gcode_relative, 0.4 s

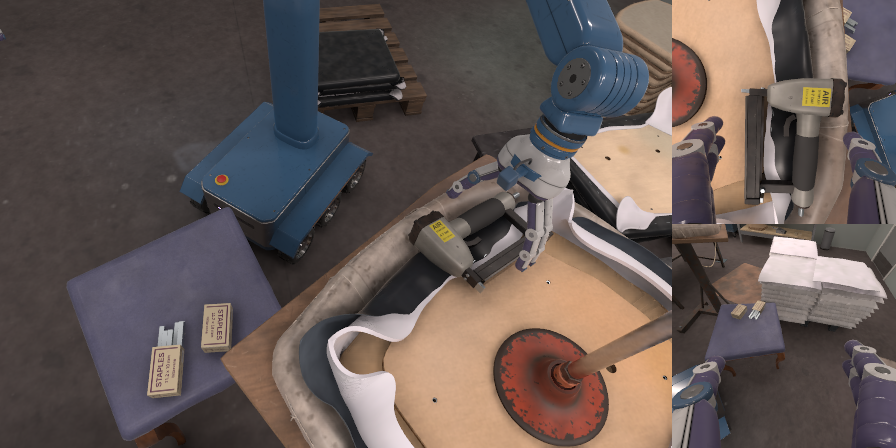R 602 -295 946, 48 61 -63, 83 -55 11, 126, tips 0 -75 146, 12 74 147, -12 74 147. L 437 736 960, 25 -8 -96, -40 -92 -3, 126, tips 0 75 145, 12 -74 147, -12 -74 147. Camera 872 695 1479, -49 -24 -84, -52 85 6

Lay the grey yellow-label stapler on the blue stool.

T2 G91 G1 X-5.4 Y4.7 Z-43.4 A0.6 B1.4 C-0.2 S126.1
